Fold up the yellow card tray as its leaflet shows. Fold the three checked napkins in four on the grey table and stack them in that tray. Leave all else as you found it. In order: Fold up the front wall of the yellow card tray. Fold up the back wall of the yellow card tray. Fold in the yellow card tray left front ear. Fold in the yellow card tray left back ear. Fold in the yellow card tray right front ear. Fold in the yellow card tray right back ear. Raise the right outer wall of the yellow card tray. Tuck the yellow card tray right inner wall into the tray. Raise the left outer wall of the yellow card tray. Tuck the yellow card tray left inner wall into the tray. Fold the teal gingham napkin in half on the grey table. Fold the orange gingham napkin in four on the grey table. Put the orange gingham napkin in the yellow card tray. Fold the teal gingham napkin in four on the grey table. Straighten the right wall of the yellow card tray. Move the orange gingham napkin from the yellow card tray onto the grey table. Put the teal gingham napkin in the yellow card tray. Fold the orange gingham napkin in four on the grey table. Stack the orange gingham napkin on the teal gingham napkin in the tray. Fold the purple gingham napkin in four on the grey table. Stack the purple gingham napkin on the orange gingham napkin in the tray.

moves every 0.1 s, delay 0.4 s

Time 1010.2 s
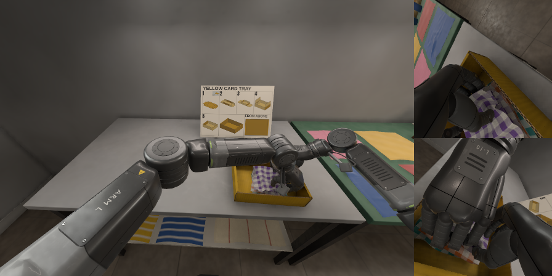C538 R569615338482598505405481523024t515527624i521566626m504566625r487566622l473568609e616585260 L563618323488595529405481523026t515474624i521433625m504433625r487433622l473431609e470561303 E502534

R500499499499499498500 L502499499499499498500
R500499499500498498500 L503498498499498498500
R501500499500498498500 L503498498500498498500
R501500499500499498500 L502498498500499498500
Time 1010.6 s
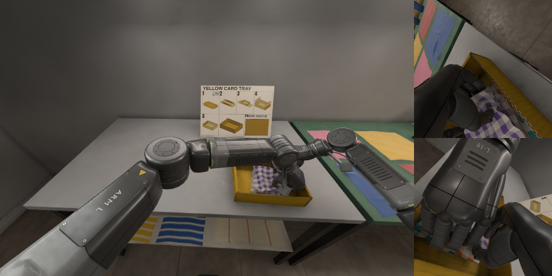C538 R570615338483598504404483522023t515528624i521566626m504566625r487566622l473568609e616585260 L564618322490595529404483523025t515473624i521434625m504433625r487433622l473431609e470561303 E502534

L501498499
R499499499500500499500 L500498499500500499500
R499498499
hold
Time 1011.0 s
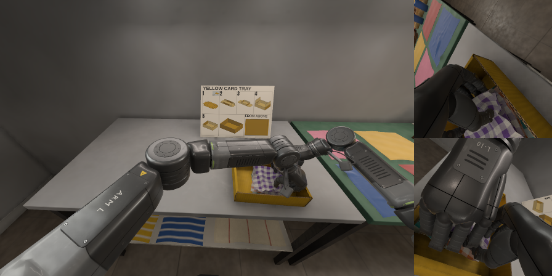C538 R571615338485599503403485520023t515528624i521566626m504566625r487566622l473568609e615584261 L566618322491596528403485520025t515473624i521434625m504433625r487433622l473431609e471562302 E502534

hold
hold
R500497499500499499500 L501497499500499499500
R501495500500498498500 L503495499500498498500
R501491500499497497500 L504490498499497497500
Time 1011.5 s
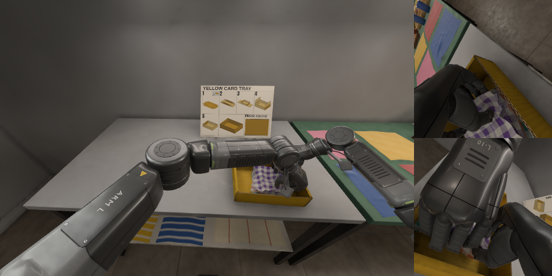C538 R571615338487599503403486520023t515528624i521566626m504566625r487566622l473568609e615584261 L566618322492596528403486520025t515473624i521434625m504433625r487433622l473431609e471562302 E502534

R501488500499497496500 L504486498499496496500
R500484500499496496500 L503483498499496496500
R499482500500496496500 L501481498499496496500
R498480500500496497500 L500479498498497497500
R497481500500497497500 L499479498498497497500e499488501
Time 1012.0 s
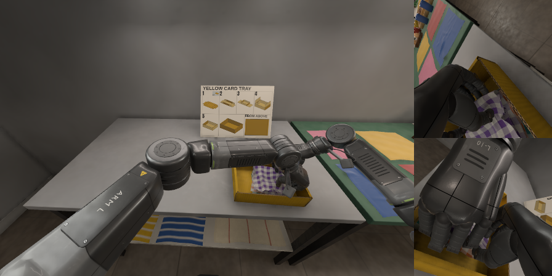C538 R571614338488599503402488518023t515528624i521566626m504566625r487566622l473568609e615583263 L567617322493596528403488519025t515473624i521434625m504433625r487433622l473431609e471562302 E502534

R496481500500498498500 L498479499499497498500e499487501
R496481500500498499500 L497479500
R495482500 L496480500499499499500
R495480501500499499500 L497479500499499499500
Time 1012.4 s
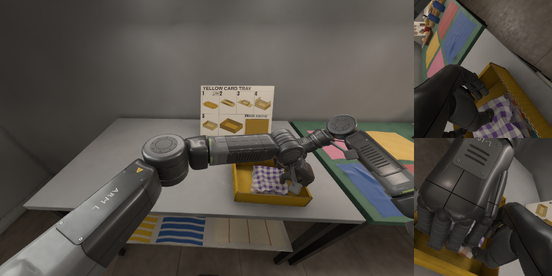C538 R572608339493600501401493513023t515528624i521566626m504566625r487566622l473568609e614580266 L569611321497597526401493514025t515473624i521434625m504433625r487433622l473431609e469559303 E502534

R495482501500499499500 L496481500
R495483500500499499500 L497482499500499500500
R496487500 L497486499500499500500
R496490500500499499500 L498489499500499500500
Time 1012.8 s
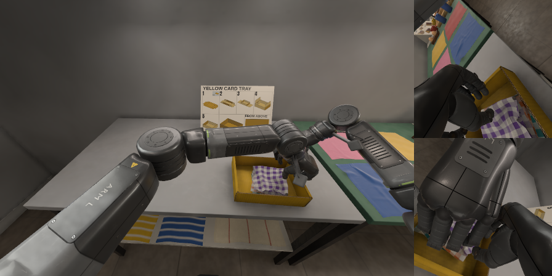C538 R571600339495600501401495510023t515528624i521566626m504566625r487566622l473568609e613578269 L568602321499597524401496510025t515473624i521434625m504433625r487433622l473431609e468554304 E502534

R498494500 L498493499
hold
L499498499
hold
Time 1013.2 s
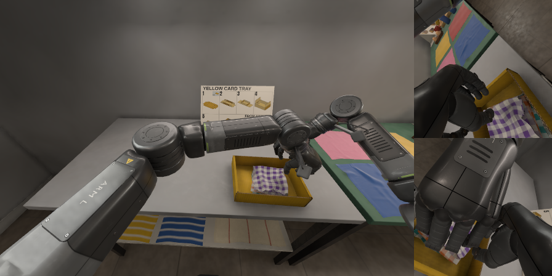C538 R569594340496600501400496509023t515528624i521566626m504566625r487566622l473568609e611575272 L568595321498597523400496509025t515473624i521434625m504433625r487433622l473431609e467551304 E502534

hold
R498500498t500505500i500494500m500495500r500495500l500495500 L498500499t500496500i500504500m500505500r500505500l500505500
R497502498 L498503499500500499500
R497504498t500503500i500497500m500498500 L497505499i500504500m500505500r500505500l500505500
R497504499t501510497i500495498m500498499 L497505499t500497500i500503500m500503500
R497504499t499500500i500499500m500499500 L497504499t500497500
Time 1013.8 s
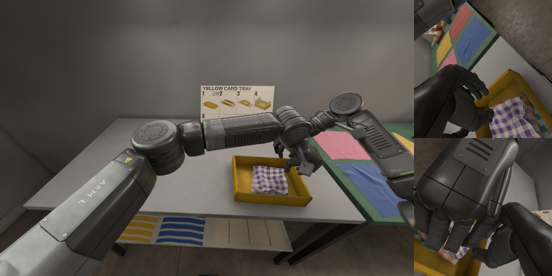C538 R569593340497600500400497508023t515528624i521566626m504566625r487566622l473568609e611575273 L567594322498597523400496509025t515473624i521434625m504433625r487433622l473431609e467550304 E502534

R497505499500500499500t500507498i500496499m500498499 L497504498t500495499i500503499m500502499
R497505499t501511496i500493498m500496499 L497504498500500499500t500501500i500501500m500501500
R497505499t500498501i500502500m500500501 L497505499t500497499i500502499
R497504498i500504501m500501501 L497505499t501489496i500506498m500503499
